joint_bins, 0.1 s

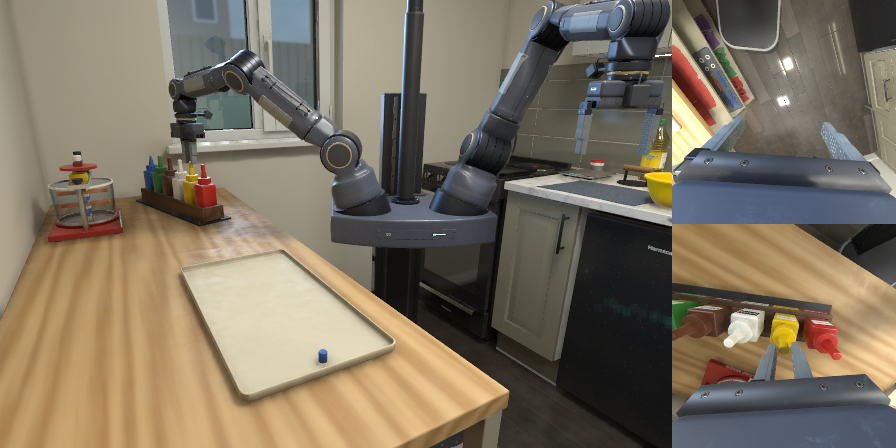R joints 98 32 -39 56 32 82 -99, -160 -705 197, 0 0 -100, 51 86 0, 21. L joints 0 10 -1 86 -20 83 1, 431 308 304, 0 0 -100, 0 100 0, 110. Torso joints 581. Base. Camera 1217 -222 395, -96 0 -29, 0 100 0

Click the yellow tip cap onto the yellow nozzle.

128 128 128 127 128 129 128 48 128 128 128 128 128 128 128 255 128 128 128 128
